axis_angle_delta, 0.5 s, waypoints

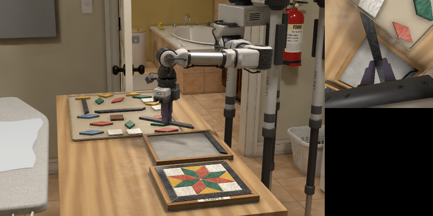R 689 302 92, 0 0 -100, -81 -58 0, 20. Base. Camera 1436 1832 655, -41 -86 -29, -90 43 0

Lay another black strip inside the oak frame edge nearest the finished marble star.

position: -0.6 15.3 -0.2; rotation: 0.00 0.01 1.00 34.6; gripper: 1.4
